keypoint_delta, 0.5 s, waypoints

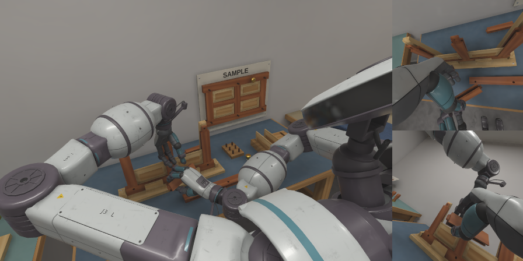R -134 604 654, -68 50 53, -40 -87 31, 27, tips 21 31 153, 33 78 154, 9 78 155. L -127 556 727, 39 86 -31, 68 -50 -53, 58, tips 21 -19 153, 34 -97 155, 9 -98 154. Base. Camera 1610, -4 50 87, 100 9 0

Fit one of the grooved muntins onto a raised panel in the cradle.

R500500500495487505507513495t501521495i499492498m499489496 L519537490491507509510493490t500493500i500510500m500509500 B500500500
